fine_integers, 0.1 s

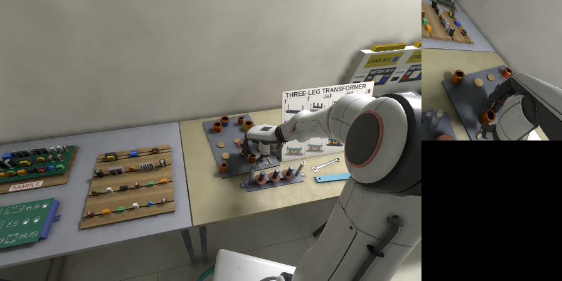R 576 105 48, 0 0 -100, 58 81 0, 37, tips 21 37 176, 34 95 178, 9 95 178, -14 57 94, -30 55 85. Base. Camera 19 174 711, 67 15 -73, 22 -98 0
57624,10549,4809,-9611,-29894,-49,3654,2136,3747,17641,3362,9524,17790,895,9539,17775,-1432,5720,9418,-3040,5548,8462,0,0,0

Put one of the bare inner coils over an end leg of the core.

57618,10564,4787,-9611,-29906,-44,3407,2136,3947,17641,3362,9324,17790,895,9239,17775,-1441,5722,9431,-2979,5548,8434,-5,-2,0
